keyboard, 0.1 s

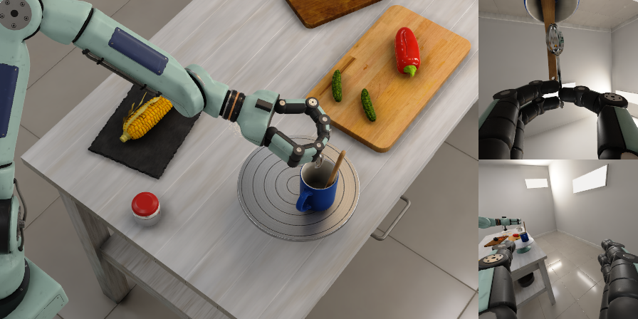R -391 1230 231, 92 12 37, 34 20 -92, 152, tips 0 -92 177, 15 90 178, -15 90 178. L 126 1278 864, 93 22 -29, 30 -3 95, 0, tips 0 12 158, 15 -7 160, -15 -7 160. Camera 2462, -3 84 54, 100 3 0

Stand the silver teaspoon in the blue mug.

L> f5
